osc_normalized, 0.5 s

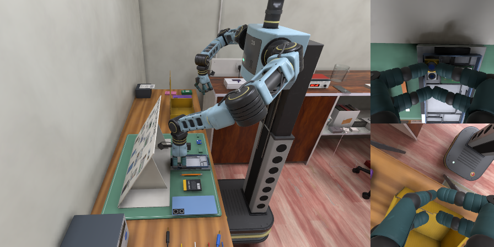R 271 -291 141, -12 -7 -99, -51 86 0, 0, tips 1 0 133, 19 13 106, -19 13 105, -19 -12 105. L 443 248 25, 0 0 -100, 1 -100 0, 8, tips 19 11 109, 19 -13 109, -19 -6 108, -19 7 108. Base. Camera 458 913 676, -5 -84 -54, -100 5 2

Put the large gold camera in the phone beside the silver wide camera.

[0.000, 0.000, 0.000, 0.000, 0.000, 0.000, 1.00, 0.000, 0.000, 0.000, 0.000, 0.000, 0.000, 0.000, 0.000, 0.000, 0.000, 0.000, 0.000, 0.004, -0.009, -0.034, 0.000, 0.001, 0.008, 1.00, 0.000, 0.000, 0.000, 0.000, 0.000, 0.000, 0.000, 0.000, 0.000, 0.000, 0.000, 0.000, 0.000, 0.000, 0.000]
